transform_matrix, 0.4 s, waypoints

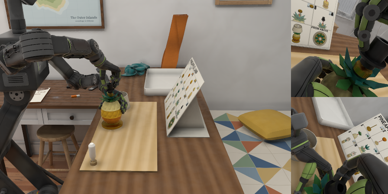R 425 -108 210, 0 0 -100, 78 63 1, 26, tips 15 26 124, 24 67 125, 6 68 125, -10 40 66, -21 39 59. L 427 -105 97, -23 -85 -47, -97 26 1, 92, tips 16 11 124, 22 -95 126, 5 -98 126, -12 -97 122, -28 -93 107. Base. Camera 458 -1341 650, 10 92 -38, 99 -11 -1
right matrix: -0.632 0.775 0.005 0.425 0.775 0.632 0.005 -0.108 0.001 0.007 -1.000 0.210; gripper: 0.026; thumb: 0.015 0.026 0.124; index: 0.024 0.067 0.125; middle: 0.006 0.068 0.125; ring: -0.010 0.040 0.066; little: -0.021 0.039 0.059
left matrix: -0.113 -0.967 -0.230 0.427 -0.453 0.256 -0.854 -0.105 0.884 0.008 -0.467 0.097; gripper: 0.092; thumb: 0.016 0.011 0.124; index: 0.022 -0.095 0.126; middle: 0.005 -0.098 0.126; ring: -0.012 -0.097 0.122; little: -0.028 -0.093 0.107
base: 0.000 0.000 0.000

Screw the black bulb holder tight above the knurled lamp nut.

right matrix: -0.463 0.886 -0.002 0.425 0.886 0.463 0.008 -0.109 0.008 0.002 -1.000 0.210; gripper: 0.007; thumb: 0.016 0.035 0.122; index: 0.023 0.061 0.124; middle: 0.006 0.061 0.124; ring: -0.010 0.040 0.064; little: -0.021 0.039 0.058
left matrix: -0.117 -0.967 -0.227 0.427 -0.455 0.255 -0.853 -0.106 0.883 0.004 -0.469 0.094; gripper: 0.077; thumb: 0.012 -0.018 0.128; index: 0.021 -0.074 0.127; middle: 0.006 -0.088 0.126; ring: -0.012 -0.093 0.123; little: -0.028 -0.093 0.108
base: 0.000 -0.001 0.000
